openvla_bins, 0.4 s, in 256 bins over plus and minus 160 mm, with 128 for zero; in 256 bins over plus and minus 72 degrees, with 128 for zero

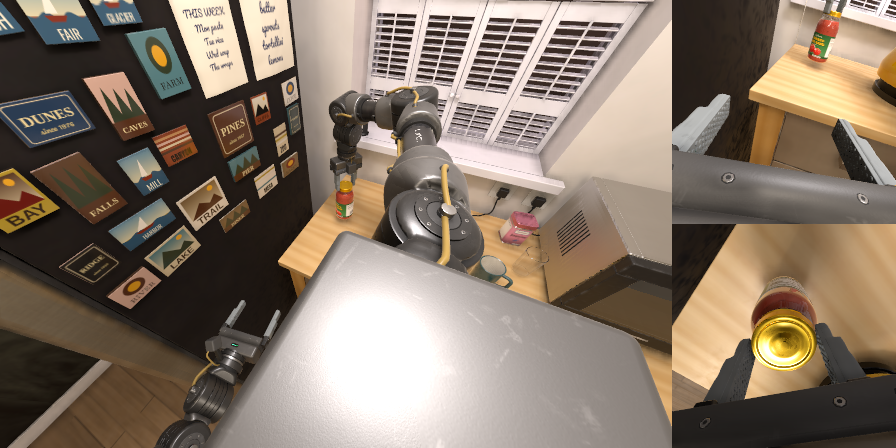R 37 -155 882, 0 68 73, 88 -35 33, 59. L -219 247 639, 26 -62 74, 97 19 -18, 100. Camera 731, 0 -68 -73

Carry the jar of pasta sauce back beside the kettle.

151 111 162 128 140 141 115 128 128 128 128 128 128 232
